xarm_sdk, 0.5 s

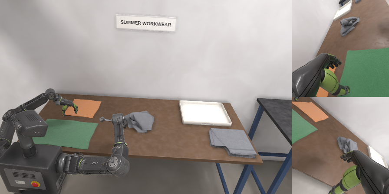R 337 -422 190, 0 0 -100, 100 0 0, 96, tips 15 -12 123, 21 106 124, 4 106 125, -13 107 122, -28 104 102. L 546 4 155, -1 -1 -100, -61 79 0, 71, tips 15 -5 125, 21 -92 126, 4 -91 125, -12 -92 121, -28 -95 107. Base. Camera -751 -650 1154, 85 5 -52, 9 -100 5
right.set_servo_cartesian([336.8, -422.4, 190.4, 180.0, -0.1, 90.0])
right.set_gripper_position(850)
right.move_thumb(14.9, -12.0, 123.1)
right.move_index(21.1, 105.6, 124.2)
right.move_middle(3.9, 106.3, 125.3)
right.move_ring(-12.6, 106.7, 121.6)
right.move_little(-28.2, 104.3, 102.2)
left.set_servo_cartesian([546.2, 4.3, 154.7, -179.9, -0.6, -142.2])
left.set_gripper_position(631)
left.move_thumb(15.1, -5.2, 124.9)
left.move_index(20.7, -91.7, 126.4)
left.move_middle(4.2, -91.4, 125.5)
left.move_ring(-12.3, -91.9, 121.5)
left.move_little(-27.5, -94.5, 107.2)
base.move(0.0, 0.0, 0.0)

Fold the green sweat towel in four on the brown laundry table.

right.set_servo_cartesian([336.7, -422.6, 190.1, 180.0, -0.1, 90.0])
left.set_servo_cartesian([562.6, 17.9, 153.6, -179.9, -0.2, -162.9])
left.set_gripper_position(430)
left.move_thumb(16.3, -24.9, 122.7)
left.move_index(20.7, -79.2, 125.4)
left.move_middle(4.2, -84.2, 124.5)
left.move_ring(-12.2, -84.9, 121.5)
left.move_little(-27.5, -87.5, 109.4)
base.move(-0.1, 0.2, 0.0)
